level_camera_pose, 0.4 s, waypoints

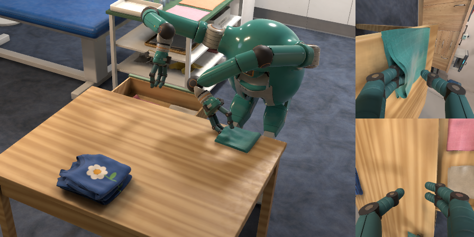R -70 1077 1914, -19 91 -37, 41 41 81, 40, tips 0 -29 146, 12 28 147, -12 27 147. L 238 1162 1708, 59 54 -61, 46 -84 -30, 22, tips 0 20 145, 12 -18 146, -12 -19 146. Base. Camera 1978, 1 55 84, 100 -2 0
R482769729481591463541541581040t500500500i500500500m500500500 L559790677559554439546416470022t500500500i500500500m500500500 B500500500

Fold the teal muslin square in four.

Rt500501500 L552789681558557442550419469030t500503500i500494501m500497500
